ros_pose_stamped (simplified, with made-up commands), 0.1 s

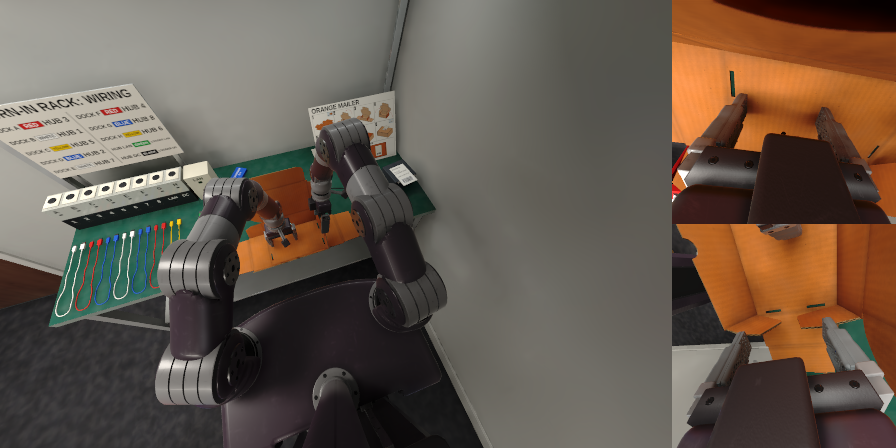R 456 -111 898, -20 12 -97, 98 1 -21, 93. L 467 55 815, 1 0 -100, 0 -100 0, 90. Base. Camera 4 -22 1657, 48 -16 -86, -32 -95 0
right_pose: {position: {x: 0.4563, y: -0.1106, z: 0.8979}, orientation: {x: -0.704, y: -0.700, z: 0.032, w: 0.114}}
right_gripper: {position: 0.0934}
left_pose: {position: {x: 0.4672, y: 0.0548, z: 0.8148}, orientation: {x: 1.000, y: -0.001, z: 0.005, w: 0.000}}
left_gripper: {position: 0.0896}
base: {forward: 0.0000, left: 0.0000, turn_left: 0.000}

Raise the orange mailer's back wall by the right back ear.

right_pose: {position: {x: 0.4397, y: -0.1105, z: 0.8888}, orientation: {x: -0.704, y: -0.701, z: 0.024, w: 0.109}}
right_gripper: {position: 0.0930}
left_pose: {position: {x: 0.4655, y: 0.0556, z: 0.8053}, orientation: {x: 1.000, y: -0.004, z: 0.007, w: 0.000}}
left_gripper: {position: 0.0897}
base: {forward: -0.0001, left: 0.0000, turn_left: 0.000}
